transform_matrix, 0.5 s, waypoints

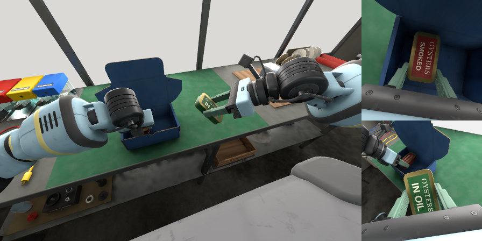R 463 -203 957, 50 60 -62, 77 -64 0, 57. L 543 38 840, 43 -1 -90, 0 -100 0, 57. Base. Camera 215 -24 1221, 63 -20 -75, -30 -95 0
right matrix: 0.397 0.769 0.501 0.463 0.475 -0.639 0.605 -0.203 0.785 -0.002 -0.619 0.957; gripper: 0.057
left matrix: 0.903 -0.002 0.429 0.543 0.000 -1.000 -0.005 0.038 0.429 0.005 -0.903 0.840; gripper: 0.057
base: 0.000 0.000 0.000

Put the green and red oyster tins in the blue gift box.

right matrix: 0.396 0.769 0.501 0.463 0.475 -0.639 0.605 -0.203 0.786 -0.002 -0.618 0.958; gripper: 0.046
left matrix: 0.903 0.007 0.429 0.543 0.008 -1.000 -0.002 0.038 0.429 0.005 -0.903 0.804; gripper: 0.069
